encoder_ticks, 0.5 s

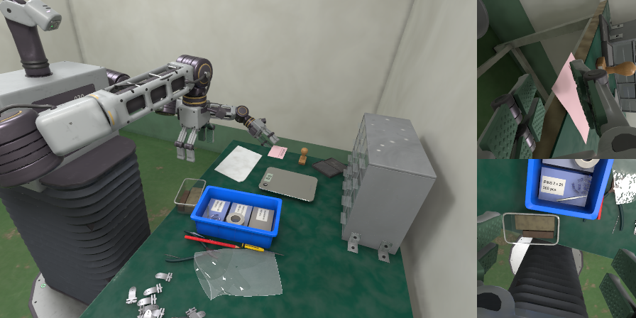R joints 105 14 -86 89 105 -97 77, 503 68 266, 0 0 -100, 0 -100 0, 112. L joints -6 59 13 71 113 -43 25, 607 691 6, 86 -23 -46, 45 -11 89, 42. Torso joints 221. Camera 843 -539 667, -27 80 -53, 94 35 5
3244,2210,1066,3064,3238,941,2918,112,1978,2715,2199,2855,3330,1561,2332,42,221

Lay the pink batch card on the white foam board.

3244,2210,1066,3065,3238,941,2919,112,2045,2718,2147,2831,3310,1562,2350,1,221
